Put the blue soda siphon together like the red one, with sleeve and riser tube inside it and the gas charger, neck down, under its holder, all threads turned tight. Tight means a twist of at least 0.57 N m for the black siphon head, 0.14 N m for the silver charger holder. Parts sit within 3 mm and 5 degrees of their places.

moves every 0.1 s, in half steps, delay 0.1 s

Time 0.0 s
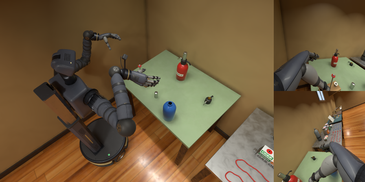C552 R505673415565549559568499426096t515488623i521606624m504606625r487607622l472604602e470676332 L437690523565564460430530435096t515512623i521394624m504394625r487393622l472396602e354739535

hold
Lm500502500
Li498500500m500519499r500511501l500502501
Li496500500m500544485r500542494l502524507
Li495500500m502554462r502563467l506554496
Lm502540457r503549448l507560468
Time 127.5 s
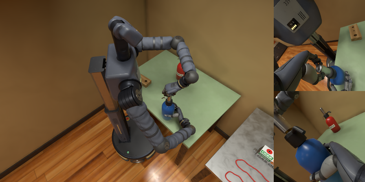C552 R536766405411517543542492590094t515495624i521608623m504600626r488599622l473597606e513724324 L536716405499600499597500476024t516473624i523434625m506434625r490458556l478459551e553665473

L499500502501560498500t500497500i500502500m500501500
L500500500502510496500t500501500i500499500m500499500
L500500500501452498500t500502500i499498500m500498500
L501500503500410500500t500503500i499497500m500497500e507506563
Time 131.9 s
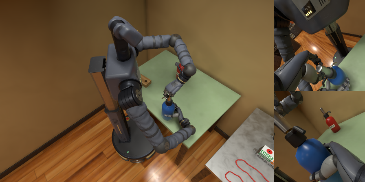C552 R536767405411517543542492590094t516495624i521608623m504600626r487599622l473597606e513724324 L536716405500600499596501529024t516473624i523435625m506435625r490457555l478458551e552670487

L498500499501606498500m500505498
L497500501501606498500e497484414
L497500501502604496500t499488497i499506498e494468419
L500500500502576496500t499494499i500503499m500503499
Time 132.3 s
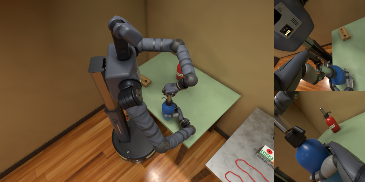C552 R536767405411517543542492590094t516495624i521608623m504600626r488599622l473597606e513724324 L536716405499600498589500455024t515473624i524435625m507434625r490457555l478458551e553667469

Lt500501500i500499500m500499500
L502500501501474498500t500502500i500498500m500498500
L501500503501422498500t500503500i500497500m500497500e506508547
L501500503502394501500t500503500i500497500m500496500e507506575
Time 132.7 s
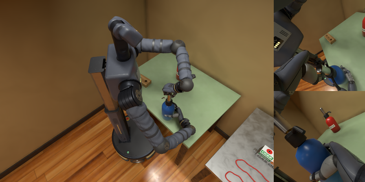C552 R536767405412517543542492590094t516495624i521608623m504600626r488599622l473597606e513724324 L536716405500600499575499434028t515475624i524433625m507432625r490457555l478458551e552664463

L501500503502388501500t500505500i500494500m500495500r500501502l500501501
L499500502500386500500t500504500m500496500r500502506l501502505e499504598
L499500502500386500500t500502500r500502504l500502504
L499500502500386500500r500503504l501502504e486488604
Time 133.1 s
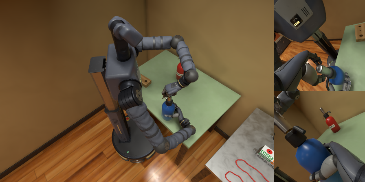C552 R536767405411517543542492590094t516495624i521608623m504600626r487599622l473597606e513724324 L536716405500600500600500508038t515480624i524427625m507427625r490458558l478459552e553665481

L499500502498386499500r500502504l501502503
L499498502497394501500l501501503
L499498502497406501500e479446564
L499500502500414500500r500500502l500500501
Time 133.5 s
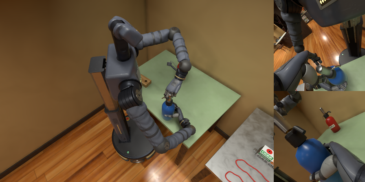C552 R536767405411517543542492590094t516495624i521608623m504600626r487599622l473597606e513724324 L536716405500600500563500578039t515480624i524426625m507426625r490461563l479462557e550662500

L500498500500424500500l500500501e484422521
L497500501500432500500r500499501
L497500501500436500500r500499501l500499501e493468501
L496500500499432502500e502530508
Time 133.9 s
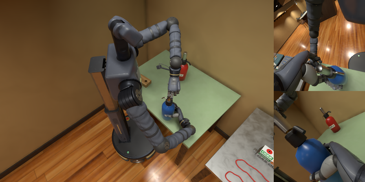C552 R536767405411517543542492590094t516495624i521608623m504600626r487599622l473597606e513724324 L536716406500600500511500599039t515480624i524426625m507426625r490460565l479462559e546646506

L499500502499424502500e509582505
L502500501500416500500t500497500i500502500m500503500e516592484
L503498499501406498500t500495500i500510500m500505500
L502496496501398498500t500495500i500505500m500505500
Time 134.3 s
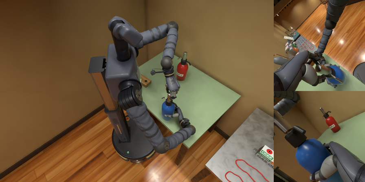C552 R536767405411517543542492590094t516495624i521608623m504600626r487599622l473597606e513724324 L535716406499600500458499591038t515480624i524426625m507427625r490460566l478461559e548658506

L501498498499424497500t500495500i500505500m500505500
L500500500499464497500t500496500i499500500m500505500
Lt500499500i500501500m500501500
Rt498527501 Lt501493498i499503499m499503498r500500499l501500499
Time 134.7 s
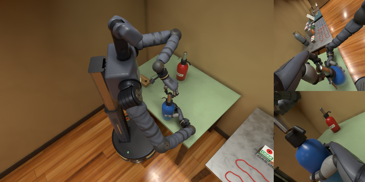C552 R536767405411517543542492590094t516495624i521608623m504600626r487599622l473597606e513724324 L536716405500600499419501558027t515475625i524433625m507433626r490460566l478461559e551663494

Lt501486496i499507498m499505497r500500497l501500497
Lt501483495i499508498m499507497
L500500500502514501500t501485496i499508498r500500497l501500497
L500500500502556501500t500485496i499509498m500507498r500500497
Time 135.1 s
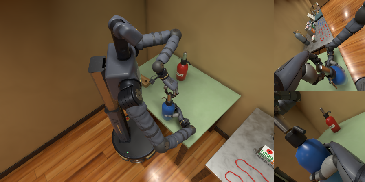C552 R536767405411517543542492590094t515495624i521608623m504600626r487599622l473597606e513724324 L536716406500600499418501558024t516473624i524433625m506434624r490460563l479461557e552663493

L500500500500590500500r500500497l500500498e476476578
L499500502499598502500r500500497l500500498e477460572
L500500500499592502500e482454542
L499500497499584502500t501484496r500499497l500499498e488436514
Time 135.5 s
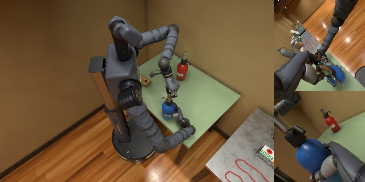C552 R536767406411517543542492590094t515495624i521608623m504600626r487599622l473597606e513724324 L536716406500600501459499591024t515473624i524434625m506434625r490460560l479461554e548658505

L501500498498576499500e494446499
L501500498498570499500
L500500500498570499500r499499499l500499499
L500500500499578502500
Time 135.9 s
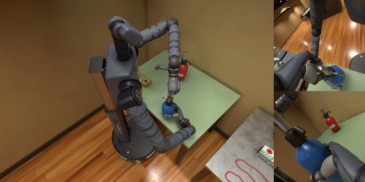C552 R536767405412517543542492590094t515495624i521608623m504600626r487599622l473597606e513724324 L536716406500600500514500599024t515473624i524434625m506434625r490459557l479460552e547649506

L499500497500586500500
L499500497500596500500t500484496r500499499l500499499e522552443
L497500496500606500500
L496500498500612500500e520522404
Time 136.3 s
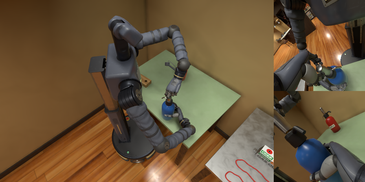C552 R536767406411517543542492590094t515495624i521608623m504600626r487599622l473597606e513724324 L536716406500600500568500573024t516473624i524434625m506434625r490458557l478459551e550661499

L498500499500614500500
L498500499501616498500t499485496i499508498m500505499r500499500e509500396
L498500499501616498500
L498500499501614498500t499486496i499507498e497488405
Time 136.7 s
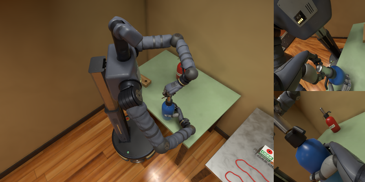C552 R536766405411517543542492590094t515495624i521608623m504600626r488599622l473597606e513724324 L536716405500600499600500500024t515473624i524434625m506434625r490458556l478458551e553664479

Rt500528501i500491503r500493501 L498500499501612498500t500488497
L499500502502580496500t500495499i499503499m500502499
Lt500501500i500499500m500499500
L501500503501478498500t500502500i500498500m500498500
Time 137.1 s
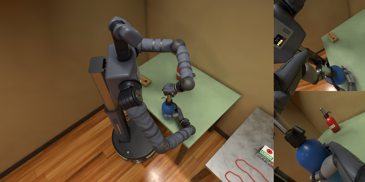C552 R536766405412517543542492590094t515495624i521608623m504600626r488599622l473597606e513725324 L535716405499600499574500433024t515473624i524434625m506434625r490457556l478458551e552663463

L500500500501428498500t500502500i500497500m500497500e506504544
L502500501502400501500t500503500i500496500m500496500
L501500503502392501500t500505500i500495500m500494500r500501502l500501501e504504584
L498500504500392500500t500505500i500496500r500502506l501502505
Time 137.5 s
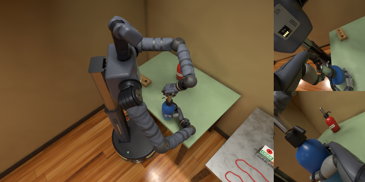C552 R536767405411517543542492590094t516495624i521608623m504600626r487599622l473597606e513724324 L536716405500600500594500467031t515477625i524430625m506431625r490457556l478458551e553664471

L499500502500392500500t500503500r500501504l500501504e494496599
L499500502500390500500r500503504l501502504
L501500503500390500500r500502504l501502503
L499498502498394499500l501501503e479470584
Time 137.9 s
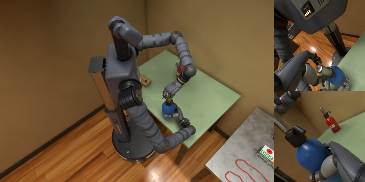C552 R536767405411517543542492590094t516495624i521608623m504600626r487599622l473597606e513724324 L536716405500600501589500545040t515481624i524426625m506426625r490459561l478460555e552663490

L500498500498396499500t500499500e478442570
L500498500497408501500r500499501l500500501e479420543
L499500502498424499500r500499501l500500501
L499500502500434500500r500499501
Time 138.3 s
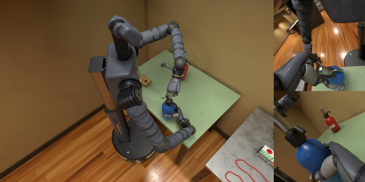C552 R536767405411517543542492590094t516495624i521608623m504600626r487599622l473597606e513724324 L536716405500600500536500593039t515480624i524426625m506426625r490460565l479461558e548652505

L497500501499438502500t500495500i500505500m501505500e491464504
L496500500499436502500e501520507
L497500501500432500500t500495500i500505500m500505500e510570507
L503498499500434500500t500496500i500505500m500505500e513586500
